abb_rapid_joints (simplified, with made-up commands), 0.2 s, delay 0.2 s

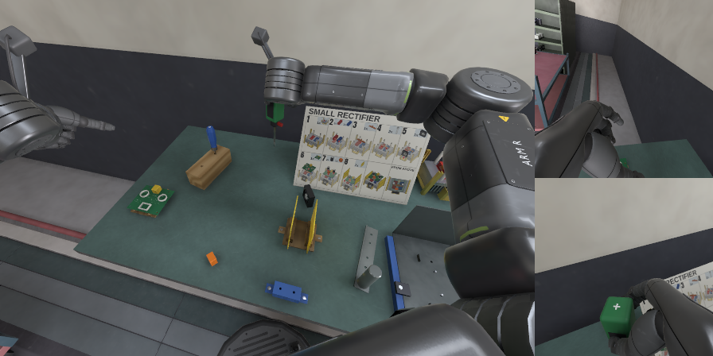R joints 99 39 -94 101 -141 88 -36, 608 -198 352, 67 23 -70, 39 -92 7, 37, tips 15 18 125, 24 70 125, 7 71 125, -10 43 56, -22 42 51. L joints 83 53 -67 118 -144 95 -44, 541 250 381, 69 -33 -65, -42 -91 1, 54, tips 15 1 125, 15 -92 126, 6 -43 72, -10 -40 64, -21 -39 58. Torso joints 387. Base. Head -16 47. Camera 60 -15 632, 66 -19 -73, -27 -96 0
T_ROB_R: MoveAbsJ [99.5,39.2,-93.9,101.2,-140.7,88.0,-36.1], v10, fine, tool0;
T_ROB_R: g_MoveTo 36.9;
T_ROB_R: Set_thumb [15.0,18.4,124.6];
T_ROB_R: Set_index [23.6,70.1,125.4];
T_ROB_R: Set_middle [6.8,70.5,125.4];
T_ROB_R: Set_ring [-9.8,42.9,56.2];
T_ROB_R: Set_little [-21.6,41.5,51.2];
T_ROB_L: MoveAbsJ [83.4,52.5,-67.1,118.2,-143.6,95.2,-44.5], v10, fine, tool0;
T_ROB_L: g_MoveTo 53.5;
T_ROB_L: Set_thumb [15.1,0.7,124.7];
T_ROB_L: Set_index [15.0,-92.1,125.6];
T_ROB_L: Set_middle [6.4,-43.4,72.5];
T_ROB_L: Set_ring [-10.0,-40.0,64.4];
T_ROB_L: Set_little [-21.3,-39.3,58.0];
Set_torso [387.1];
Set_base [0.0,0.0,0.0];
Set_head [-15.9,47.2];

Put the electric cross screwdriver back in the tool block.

T_ROB_R: MoveAbsJ [96.6,26.4,-94.1,90.7,-142.4,83.5,-36.6], v300, fine, tool0;
T_ROB_R: g_MoveTo 21.8;
T_ROB_R: Set_thumb [17.4,42.0,119.1];
T_ROB_R: Set_index [22.6,61.3,123.5];
T_ROB_R: Set_middle [6.2,58.1,120.6];
T_ROB_R: Set_ring [-9.9,43.2,56.1];
T_ROB_R: Set_little [-21.2,41.5,51.2];
T_ROB_L: Set_thumb [15.2,0.2,124.7];
T_ROB_L: Set_index [14.5,-92.8,125.6];
T_ROB_L: Set_middle [5.9,-43.4,72.8];
T_ROB_L: Set_ring [-9.7,-40.1,64.8];
T_ROB_L: Set_little [-21.4,-39.3,58.3];
Set_base [-0.1,-0.1,0.0];
Set_head [-15.8,47.1];
